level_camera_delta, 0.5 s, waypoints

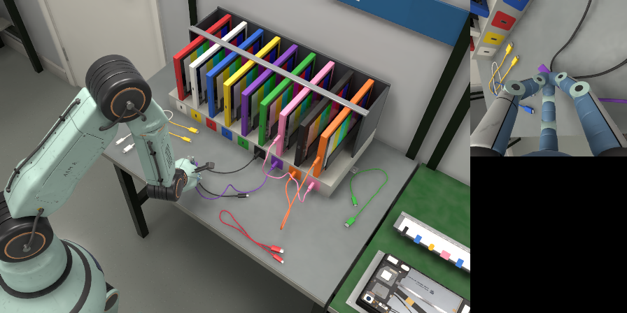R -136 1151 851, 18 68 71, -15 73 -66, 0, tips 0 -6 149, 5 3 149, -6 4 149. Base. Camera 1205, -1 79 62, 100 1 0

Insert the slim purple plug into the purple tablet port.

R500501500501500501517t500518489i477486483m523486483 B500500500
